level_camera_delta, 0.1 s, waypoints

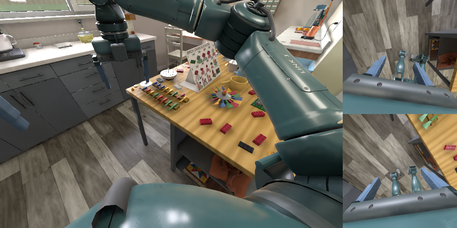R -140 183 347, 0 100 0, 94 0 34, 110. L -345 177 140, -2 100 0, 90 2 43, 73. Base. Head -20 44. Camera 1299, 0 69 72, 100 0 0

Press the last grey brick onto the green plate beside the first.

R499501502500500500500 L498501502500500500500 B528497520 E501500
